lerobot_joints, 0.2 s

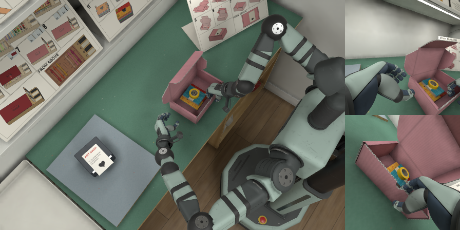R joints 119 2 57 120 64 24 25, 444 -21 842, 1 0 -100, 100 0 1, 18, tips 13 24 104, 18 56 105, 3 55 105, -10 55 102. L joints 124 73 40 111 5 -17 -28, 506 202 946, -5 -84 -54, -100 7 -3, 35, tips 13 -15 104, 18 -63 105, 3 -63 105, -10 -64 102. Torso joints 661. Base. Camera 174 570 2119, 27 -30 -92, -81 -59 -4
{"right_j1.pos": 119.3, "right_j2.pos": 2.0, "right_j3.pos": 56.8, "right_j4.pos": 119.9, "right_j5.pos": 63.8, "right_j6.pos": 23.6, "right_j7.pos": 24.8, "right_grip.pos": 23, "right_thumb_x.pos": 13.0, "right_thumb_y.pos": 24.3, "right_thumb_z.pos": 104.2, "right_index_x.pos": 17.7, "right_index_y.pos": 55.8, "right_index_z.pos": 105.2, "right_middle_x.pos": 3.3, "right_middle_y.pos": 54.8, "right_middle_z.pos": 104.9, "right_ring_x.pos": -10.5, "right_ring_y.pos": 55.5, "right_ring_z.pos": 102.0, "left_j1.pos": 123.7, "left_j2.pos": 73.1, "left_j3.pos": 40.2, "left_j4.pos": 111.1, "left_j5.pos": 5.3, "left_j6.pos": -16.8, "left_j7.pos": -27.6, "left_grip.pos": 44, "left_thumb_x.pos": 12.7, "left_thumb_y.pos": -15.4, "left_thumb_z.pos": 104.1, "left_index_x.pos": 18.1, "left_index_y.pos": -63.0, "left_index_z.pos": 105.0, "left_middle_x.pos": 3.3, "left_middle_y.pos": -63.2, "left_middle_z.pos": 104.7, "left_ring_x.pos": -10.4, "left_ring_y.pos": -64.0, "left_ring_z.pos": 101.7, "t1.pos": 660.9, "forward.pos": 0.0, "left.pos": 0.0, "turn_left.pos": 0.0}

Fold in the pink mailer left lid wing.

{"right_j1.pos": 118.5, "right_j2.pos": 1.7, "right_j3.pos": 56.2, "right_j4.pos": 119.5, "right_j5.pos": 63.4, "right_j6.pos": 24.3, "right_j7.pos": 24.6, "right_grip.pos": 14, "right_thumb_x.pos": 12.9, "right_thumb_y.pos": 27.1, "right_thumb_z.pos": 104.4, "right_index_x.pos": 17.7, "right_index_y.pos": 51.5, "right_index_z.pos": 105.2, "right_middle_x.pos": 3.3, "right_middle_y.pos": 50.3, "right_middle_z.pos": 105.0, "right_ring_x.pos": -10.5, "right_ring_y.pos": 51.1, "right_ring_z.pos": 102.0, "left_j1.pos": 116.9, "left_j2.pos": 69.4, "left_j3.pos": 42.0, "left_j4.pos": 104.1, "left_j5.pos": -3.6, "left_j6.pos": -21.7, "left_j7.pos": -22.2, "left_grip.pos": 43, "left_thumb_x.pos": 12.8, "left_thumb_y.pos": -15.2, "left_thumb_z.pos": 104.1, "left_index_x.pos": 18.1, "left_index_y.pos": -63.1, "left_index_z.pos": 105.0, "left_middle_x.pos": 3.3, "left_middle_y.pos": -63.3, "left_middle_z.pos": 104.7, "left_ring_x.pos": -10.3, "left_ring_y.pos": -64.1, "left_ring_z.pos": 101.7, "t1.pos": 661.0, "forward.pos": 0.0, "left.pos": -0.1, "turn_left.pos": 0.0}
